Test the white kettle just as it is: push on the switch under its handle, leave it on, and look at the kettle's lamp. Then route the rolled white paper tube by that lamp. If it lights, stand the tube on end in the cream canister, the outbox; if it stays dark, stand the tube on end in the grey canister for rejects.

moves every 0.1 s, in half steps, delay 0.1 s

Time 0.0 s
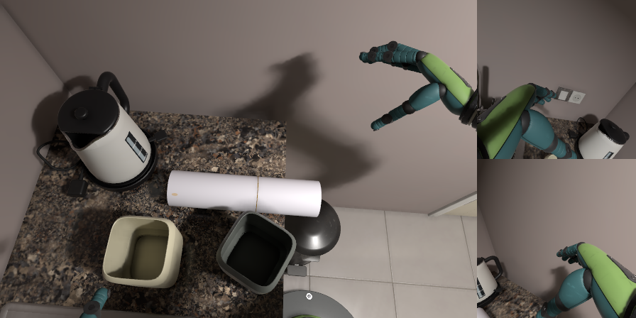C565 R556608331423562512487466593096t515488623i521606624m504606625r487607622l472604602e647658306 L447597249479550584598513517096t515512623i521394624m504394625r487393622l472396602e444611144

hold
Rt507504501i500503499m500501500
Rt537527501i501509496m500509499r500504499
Rt558557487i503525486m500522495r499513495l497504497
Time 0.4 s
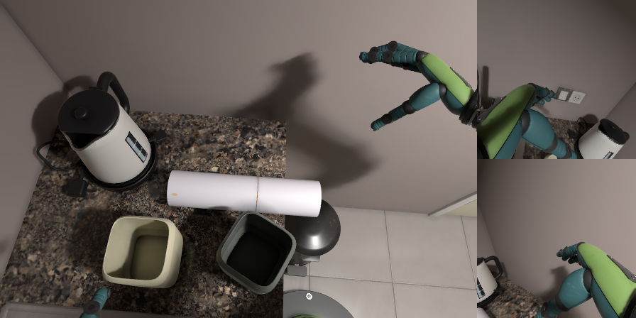C565 R556608331423562512487466593096t516489623i521606624m504606625r487607622l472604602e647658306 L447597249479550584598513517096t515512623i521394624m504394625r487393622l472396602e444611144

Rt551582467i505531479m500539482r497528485l494509493
Rt512589453i505530475m500536479r495531480l490516486
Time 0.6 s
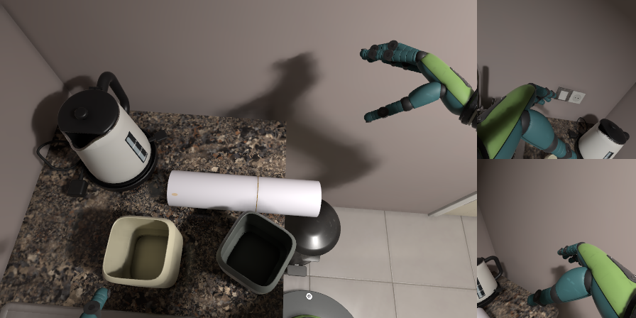C565 R556608331423562512487466593083t563524620i523621617m504622623r487615619l471605602e647658306 L447597249479550584598513517096t515512623i521394624m504394625r487393622l472396602e444611144

Rt487563463l491516485
Rt479533481i501504496m501508493r498509492l494508492
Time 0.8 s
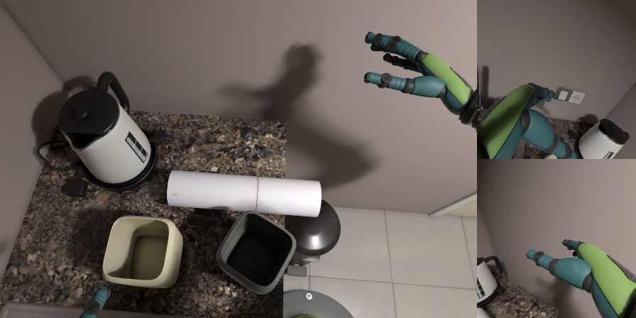C565 R556608331423562512487466593046t577582586i526639602m504648607r484637605l465614595e647658306 L447597249479550584598513517096t515512623i521394624m504394625r487393622l472396602e444611144

Rt489509496i501501498m501499501r500503497l497503497
Rt493498505i501492507m500468519r501489509l499499501
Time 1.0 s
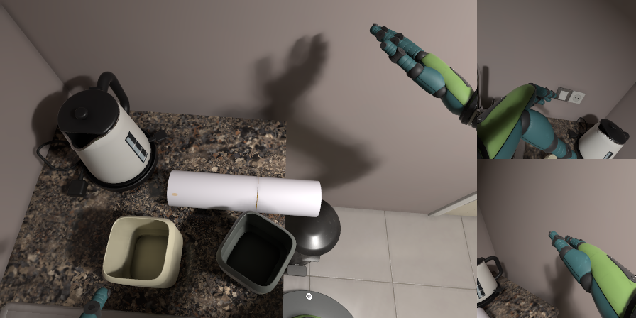C565 R556608331423562512487466593033t563599577i527641600m504652604r483642601l462619591e647658306 L447597249479550584598513517096t515512623i521394624m504394625r487393622l472396602e444611144

Rt491490513i502481515m500414514r503445521l502475513
Rt483483516i502477516m501394471r506403496l512433505
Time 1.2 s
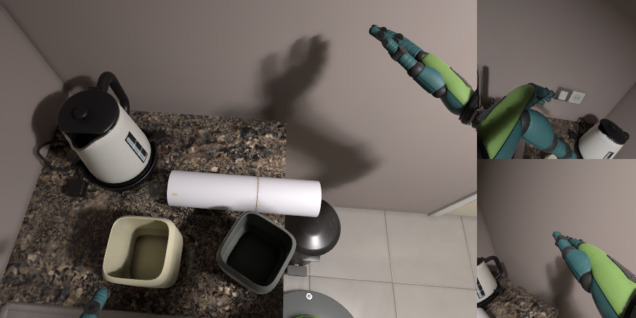C565 R556608331423562512487466593020t558599580i527635606m504634617r483636606l461617592e647658306 L447597249479550584598513517096t515512623i521394624m504394625r487393622l472396602e444611144

Rt476481512i502484510m501423444r506411454l516422472
Rt481489505i501492503m501471450r503449441l511448452
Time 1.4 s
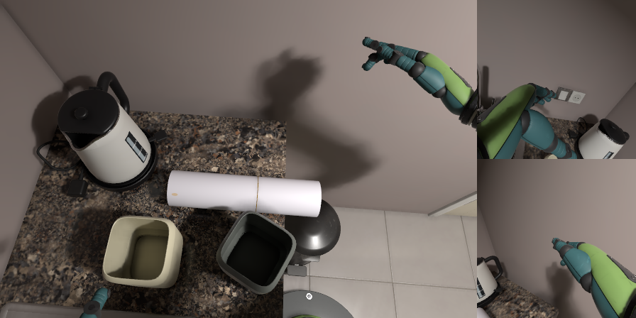C565 R556608331423562512487466593000t547588591i528617619m505550603r489564614l471571605e647658306 L447597249479550584598513517096t515512623i521394624m504394625r487393622l472396602e444611144

Rt491493502i501498500
Rt498497501i500499500m500500493r501500488l503500483
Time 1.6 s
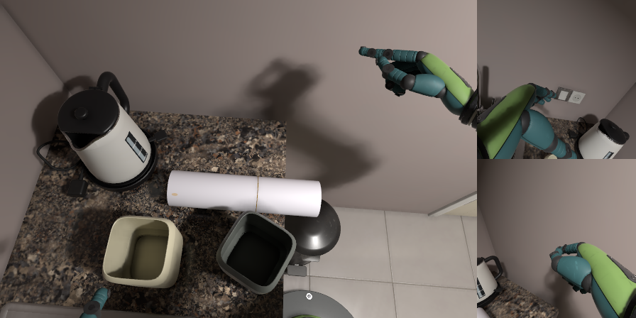C565 R556608331423562512487466593000t533581594i529610622m505539570r490536568l477536565e647658306 L447597249479550584598513517096t515512623i521394624m504394625r487393622l472396602e444611144

Ri500501499m500501495r500501494l501500494
R484500501496500498500l501500497
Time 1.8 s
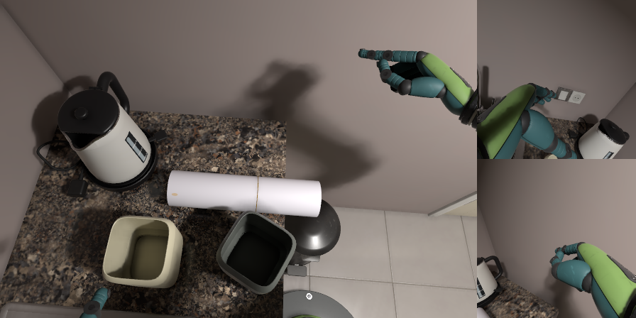C565 R556608331423562512487466593000t533579595i528607624m505539567r490537562l478537557e647658306 L447597249479550584598513517096t515512623i521394624m504394625r487393622l472396602e444611144

R458502504493500496500t500499500r500501497
R431508508487500496500
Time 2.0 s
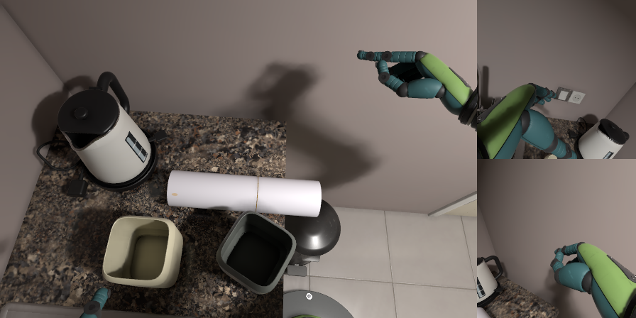C565 R554608331423563511486468594000t533579595i528607624m505540564r490537559l478537555e643656309 L447597249479550584598513517096t515512623i521394624m504394625r487393622l472396602e444611145

R411514507483500494500
R403518510479500492500
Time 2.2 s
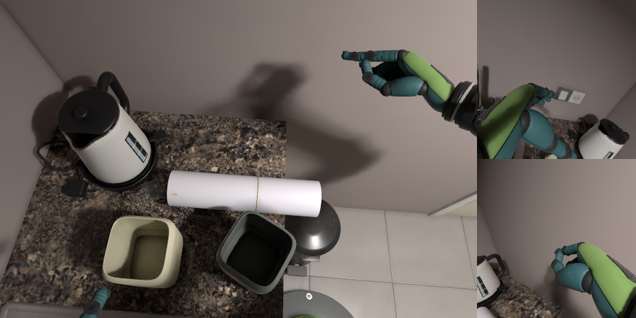C565 R545610332425565507486473595000t533578595i528607624m505540564r490538559l478537555e634653314 L447597249479550584598513517096t515512623i521394624m504394625r487393622l472396602e444611145

R399522510478498491500
R401526511478498491500
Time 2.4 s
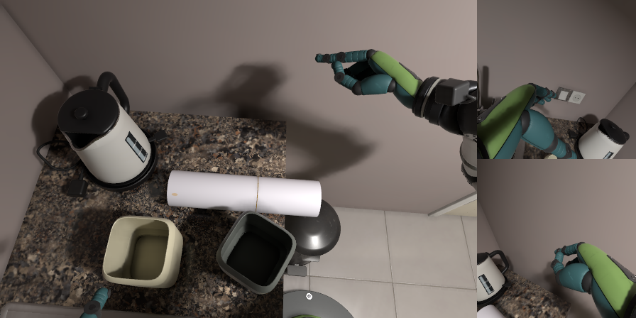C565 R534612333427568501485482597000t533578595i528607624m505540564r490538559l478537555e623652317 L447597249479550584598513517096t515512623i521394624m504394625r487393622l472396602e444611145

R403528510476500490500
R405532511476500490500
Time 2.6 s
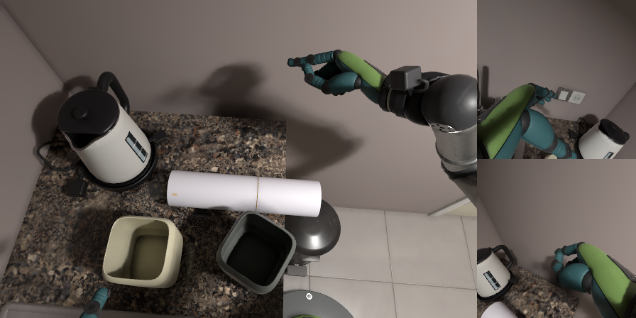C565 R524615333430571494483491598000t533578595i528607624m505540564r490538559l478537555e612651319 L447597249478550584598513517096t515512623i521394624m504394625r487393622l472396602e444611145

R405536511476500490500
R403540510476500490500
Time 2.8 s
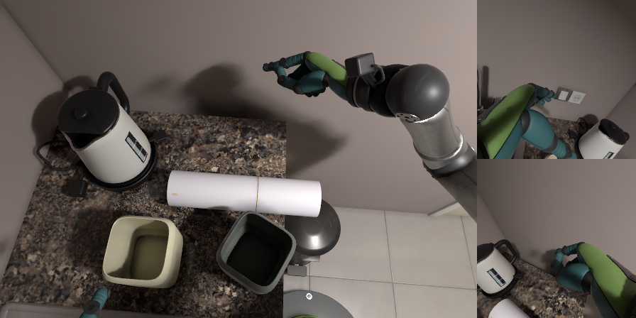C565 R513618334433573487483501598000t533578595i528607624m505540564r490538559l478537555e603650318 L447597249478550584598513517096t515512623i521394624m504394625r487393622l472396602e444611145

R403540510476498490500
R405542511476498490500
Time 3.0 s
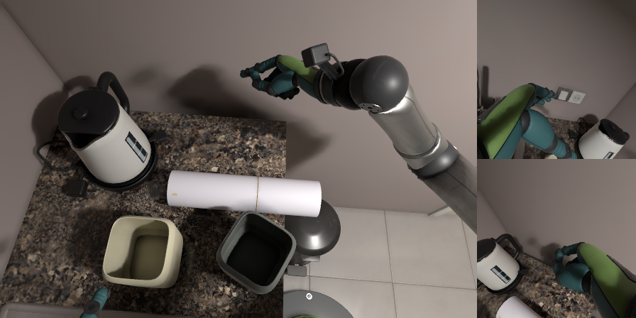C565 R503623335436574480483511598000t533578595i528607624m505540564r490538559l478537555e594648317 L447597249478550584598513517096t515512623i521394624m504394625r487393622l472396602e444611145

R410546511476500490500
R413550508478500491500
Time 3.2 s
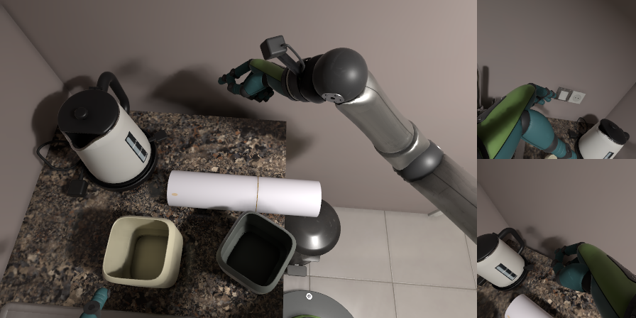C565 R495626335438574474482519597000t533578595i528607624m505540564r490538559l478537555e590647317 L447597249478550584598513517096t515512623i521394624m504394625r487393622l472396602e444611145

R411554507478500491500e438478485
R414560506479500492500e450468493
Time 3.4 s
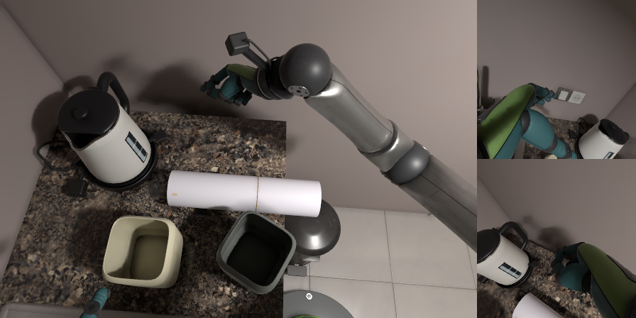C565 R483633336442574466483530594000t533578595i528607624m505540564r490538559l478537555e579644314 L447597249479550584598513517096t515512623i521394624m504394625r487393622l472396602e444611145

R421562505481500493500e454472488
R431566504485502495500
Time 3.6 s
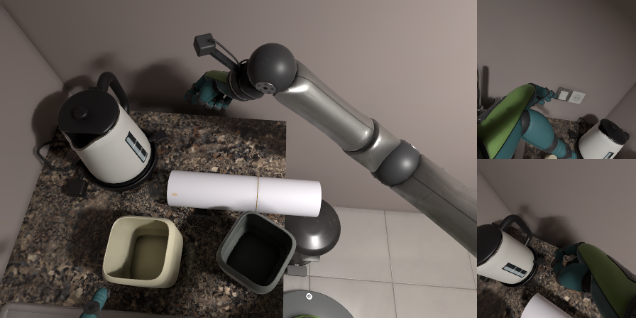C565 R473639336445573460484538591000t533578595i528607624m505540564r490538559l478537555e574641313 L447597249479550584598513517096t515512623i521394624m504394625r487393622l472396602e444611145

R441568497490502497500
R457560496
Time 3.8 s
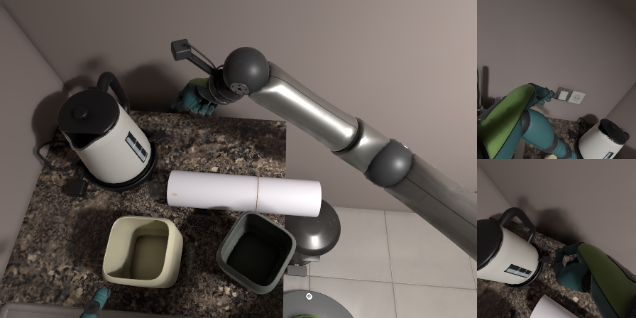C565 R466646336447572456485543589000t533578595i528607624m505540564r490538559l478537555e569640310 L447597249479550584598513517096t515512623i521394624m504394625r487393622l472396602e444611145

R475544496
R490526497
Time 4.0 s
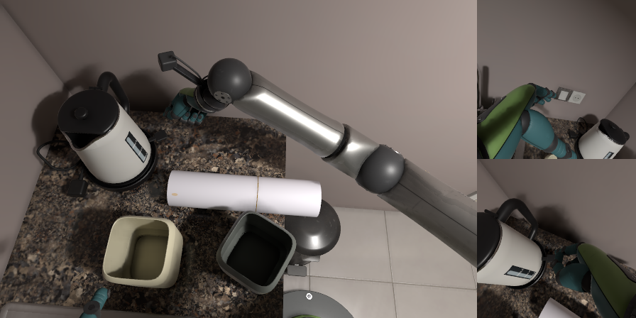C565 R462652335447572455485544588000t533578595i528607624m505540564r490538559l478537555e567641308 L447597249479550584598513517096t515512623i521394624m504394625r487393622l472396602e444611145

R496512498500500500500
hold
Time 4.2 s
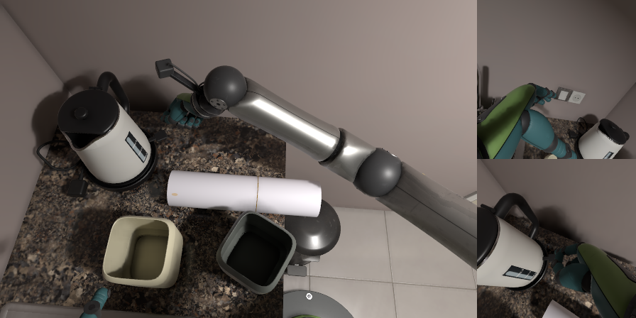C565 R461655335446572455485544589000t533578595i528607624m505540564r490538559l478537555e567642308 L447597249479550584598513517096t515512623i521394624m504394625r487393622l472396602e444611144

hold
R500504500
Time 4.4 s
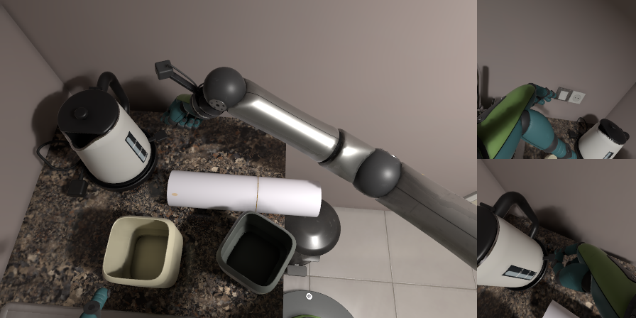C565 R461655335447572455485544588000t533578595i528607624m505540564r490538559l478537555e567642308 L447597249479550584598513517096t515512623i521394624m504394625r487393622l472396602e444611144

R495518497
R488532492
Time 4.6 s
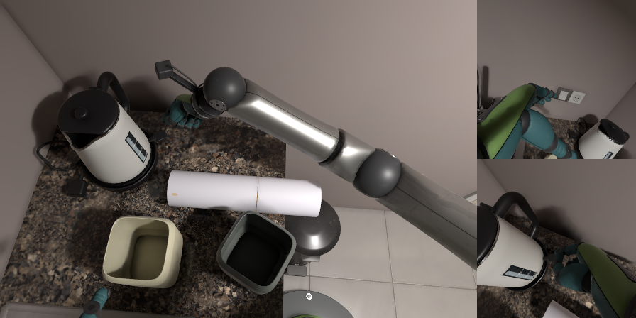C565 R461655335446572455485544589000t533578595i528607624m505540564r490538559l478537555e567642307 L447597249479550584598513517096t515512623i521394624m504394625r487393622l472396602e444611144

R484540487
R484542487
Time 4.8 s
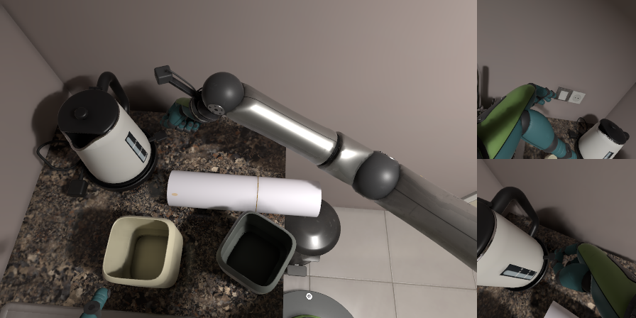C565 R459659334447572455485544589000t533578595i528607624m505540564r490538559l478537555e566644306 L447597249479550584598513517096t515512623i521394624m504394625r487393622l472396602e444611144

R489540490
R496536496
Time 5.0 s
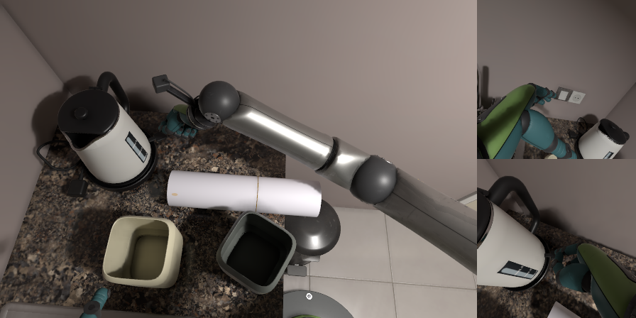C565 R458664332447572455485544588000t533578595i528607624m505540564r490538559l478537555e565646304 L447597249479550584598513517096t515512623i521394624m504394625r487393622l472396602e444611144

R498528499
R498526499
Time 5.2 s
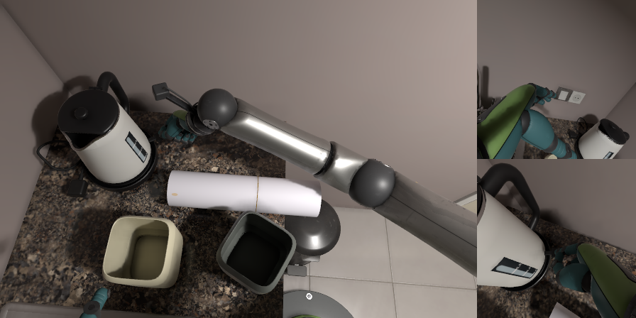C565 R457667332446572455485544588000t533578595i528607624m505540564r490538559l478537555e566647304 L447597249479550584598513517096t515512623i521394624m504394625r487393622l472396602e444611144

R500520500
R502516501i501503498
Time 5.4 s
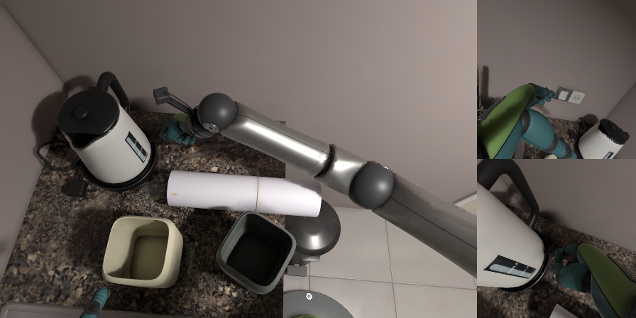C565 R457670332446572455485544589000t533578595i528607624m505540564r490538559l478537555e566648303 L447597249479550584598513517096t515512623i521394624m504394625r487393622l472396602e444611144

R500508500i501504498
hold
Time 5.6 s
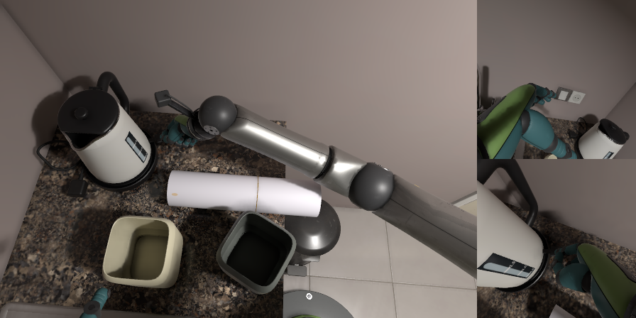C565 R457671332446572455485544588000t533578595i528606624m505540564r490538559l478537555e566648303 L447597249479550584598513517096t515512623i521394624m504394625r487393622l472396602e444611144

Ri500504498
Ri500504498
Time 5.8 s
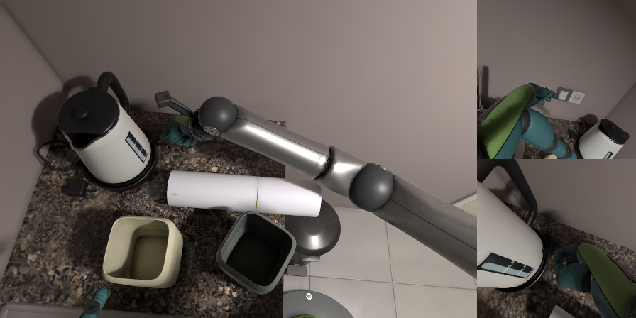C565 R457671332446572455485544589000t533578595i528606624m505540564r490538559l478537555e566648303 L447597249479550584598513517096t515512623i521394624m504394625r487393622l472396602e444611144

R500498500
R502482501i500504497
R504460504i501504497
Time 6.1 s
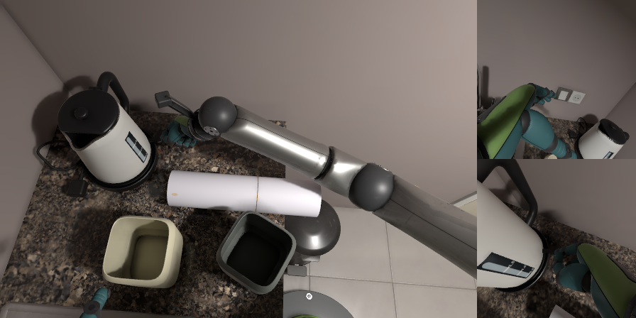C565 R457670332446572455485544588000t533578595i528606624m505540564r490538559l478537555e566648303 L447597249479550584598513517096t515512623i521394624m504394625r487393622l472396602e444611144

R512442508e505476521
R517432511i501504498
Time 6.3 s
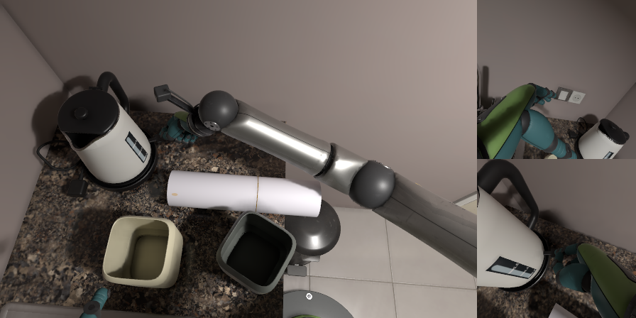C565 R458664333446572455485544589000t533578595i528606624m505540564r490538559l478537555e566645305 L447597249479550584598513517096t515512623i521394624m504394625r487393622l472396602e444611144

R519438512
R514452507
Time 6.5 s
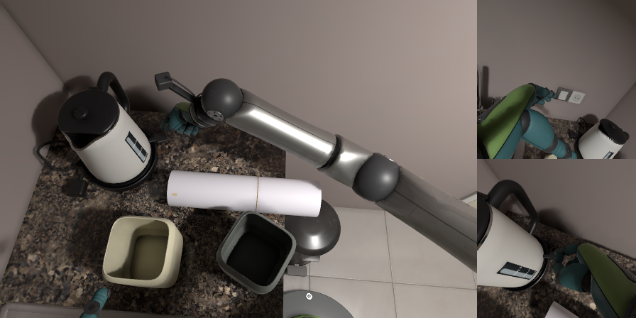C565 R460658334446572456485544589000t533578595i529606624m505540564r490538559l478537555e567644306 L447597249479550584598513517096t515512623i521394624m504394625r487393622l472396602e444611144

R509476504
hold
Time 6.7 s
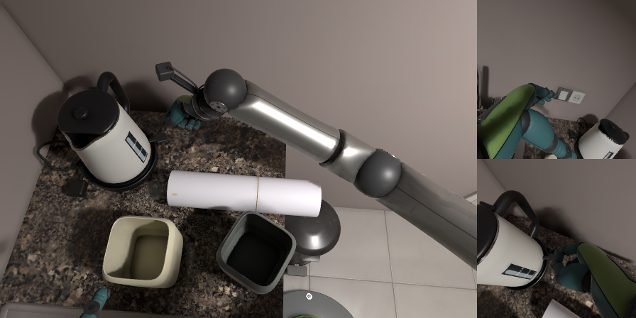C565 R462654335446572455485544589000t533578595i529606624m505540564r490538559l478537555e567642308 L447597249479550584598513517096t515512623i521394624m504394625r487393622l472396602e444611144

hold
hold
R524488496
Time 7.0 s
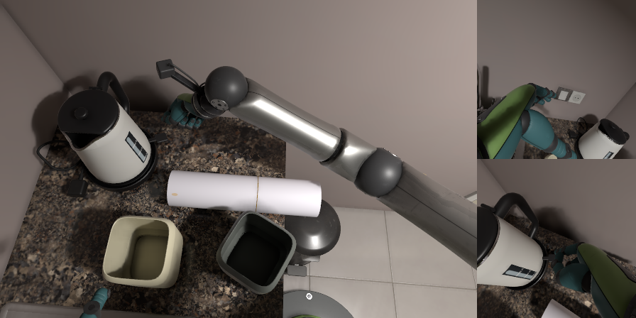C565 R462654335446572455485544589000t533578595i529606624m505540564r490538559l478537555e567642308 L447597249479550584598513517096t515512623i521394624m504394625r487393622l472396602e444611144

R549478491502498501500
R562476488512484508500
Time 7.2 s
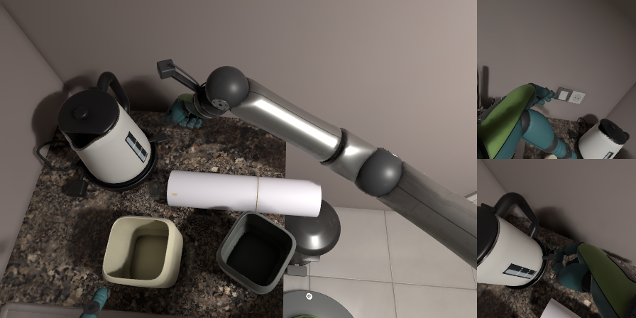C565 R465652334446572456485544589000t533578595i529606624m505540564r490538559l478537555e571644310 L447597249479550584598513517096t515512623i521394624m504394625r487393622l472396602e444611144

R559482485521468513500
R554488487526460515500
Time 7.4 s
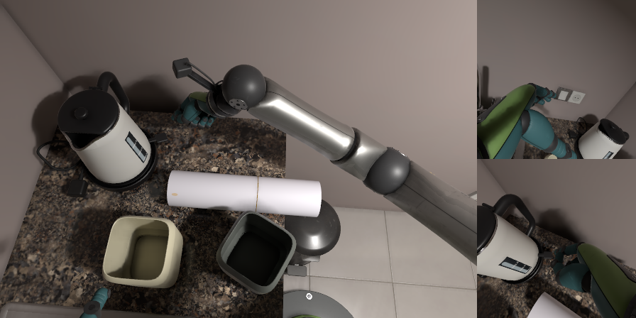C565 R472650333447572456477538590000t533578595i529606624m505540564r490538559l478537555e579648312 L447597249479550584598513517096t515512623i521394624m504394625r487393622l472396602e444611144

R551490487527458518500
R548492488527458518500
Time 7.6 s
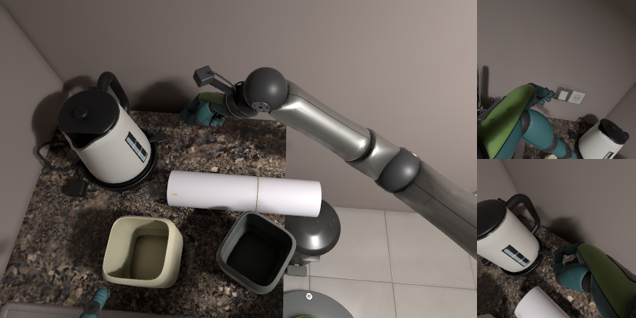C565 R478649331450574456461526588000t533578595i529606624m505540564r490538559l478537555e587651313 L447597249479550584598513517096t515512623i521394624m504394625r487393622l472396602e444611144

R545494487528458516500
R542494487526458515500
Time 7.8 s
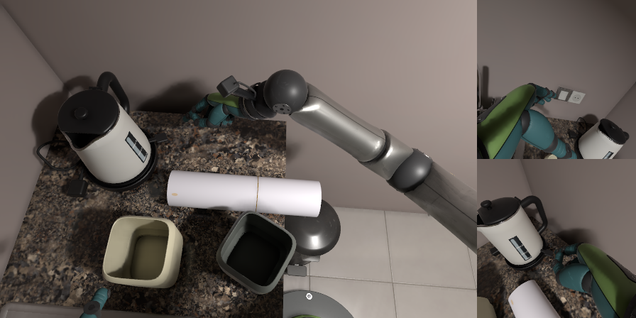C565 R483648330452576456446514583000t533578595i529606624m505540564r490538559l478537555e594654314 L447597249479550584598513517096t515512623i521394624m504394625r487393622l472396602e444611144

R541496489525460517500
R541498489527458518500
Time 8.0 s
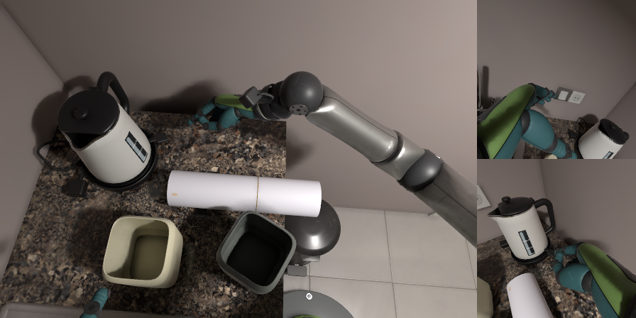C565 R488647329454577456433502574000t533578595i529606624m505540564r490538559l478537555e600655314 L447597249479550584598513517096t515512623i521394624m504394625r487393622l472396602e444611144

R539498488527458518500
R539498488527460518500
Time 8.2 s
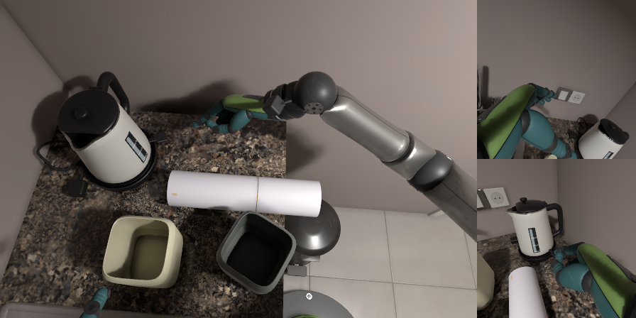C565 R491647328455578457425493566000t533578595i529606624m505540564r490538559l478537555e604656314 L447597249479550584598513517096t515512623i521394624m504394625r487393622l472396602e444611144

R539500488528460516500
R539500488528458516500
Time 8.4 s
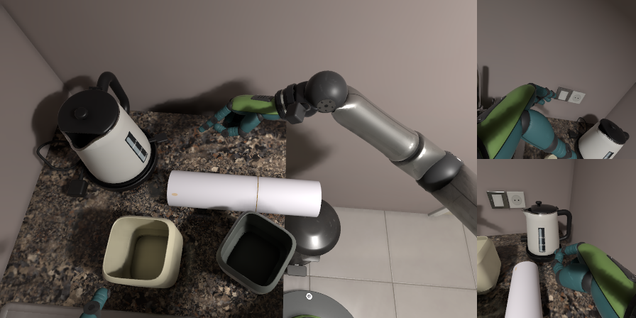C565 R497647326456580459415478549000t533578595i529606624m505540564r490538559l478537555e611657314 L447597249479550584598513517096t515512623i521394624m504394625r487393622l472396602e444611144

R538500487527458518500
R538502487527460518500
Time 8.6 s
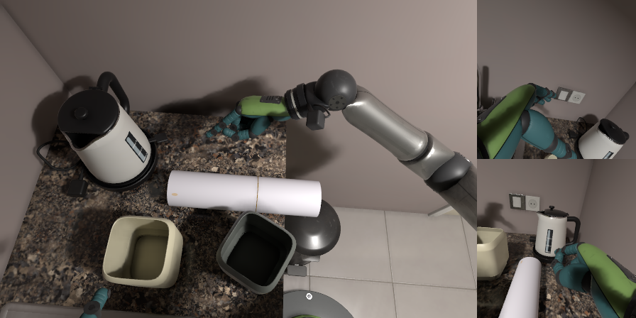C565 R501647325457582461411469532000t533578595i529606624m505540564r490538559l478537555e615658314 L447597249479550584598513517096t515512623i521394624m504394625r487393622l472396602e444611144

R538502487528460516500
R538502487528458516500
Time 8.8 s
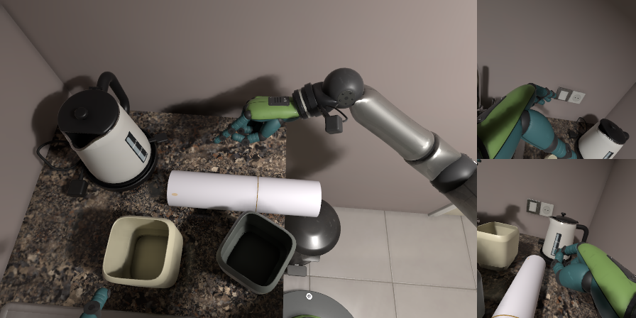C565 R505647324457583463410460515000t533578595i529606624m505540564r490538559l478537555e618658313 L447597249479550584598513517096t515512623i521394624m504394625r487393622l472396602e444611144

R535502488528458516500
R536504487528458516500
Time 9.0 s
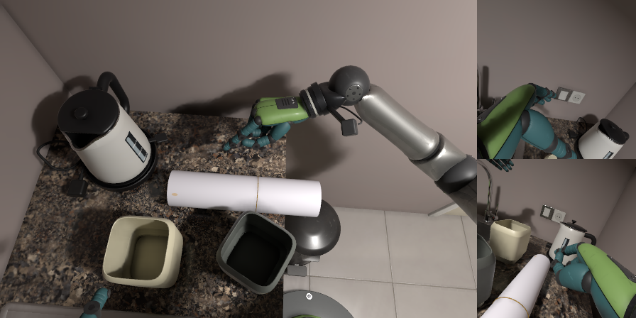C565 R508647323457583465411455501000t533578595i529606624m505540564r490538559l478537555e619658313 L447597249479550584598513517096t515512623i521394624m504394625r487393622l472396602e444611144

R538504487528458516500
R538506487528458516500
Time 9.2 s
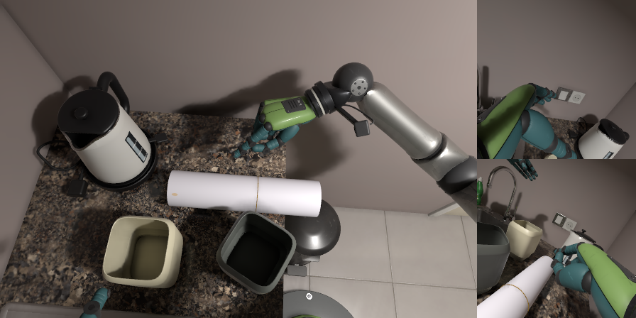C565 R513648321457584468417449478000t533578595i529606624m505540564r490538559l478537555e621659313 L447597249479550584598513517096t515512623i521394624m504394625r487393622l472396602e444611144

R538506487528458516500
R536506487528458516500
